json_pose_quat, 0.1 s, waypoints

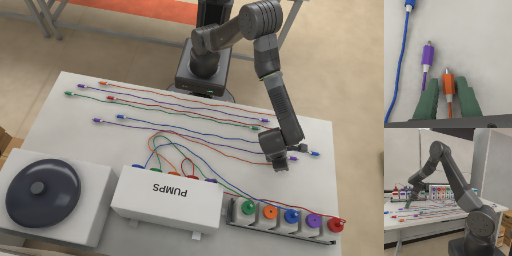R 539 393 18, -10 49 -87, 98 19 0, 24. Base. Camera 967 61 972, -46 -4 -89, -20 98 6
{"arm": {"position": [0.539, 0.393, 0.018], "rotation": [0.198, -0.614, -0.747, -0.163], "gripper": 0.024}, "base": [0.000, 0.000, 0.000]}

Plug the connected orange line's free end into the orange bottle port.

{"arm": {"position": [0.539, 0.393, 0.019], "rotation": [0.200, -0.617, -0.744, -0.164], "gripper": 0.000}}
